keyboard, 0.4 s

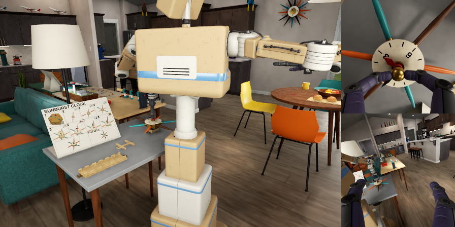R 577 143 1172, -55 14 82, 82 27 50, 126, tips 0 -74 146, 0 74 147. L -141 531 1550, -1 100 0, 0 0 -100, 20, tips 0 18 129, 0 -18 130. Base. Camera 637, -1 31 95, 100 2 0

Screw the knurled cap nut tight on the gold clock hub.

L> f1 e45 x16 thumb 0 -3 -1 index 0 4 -2
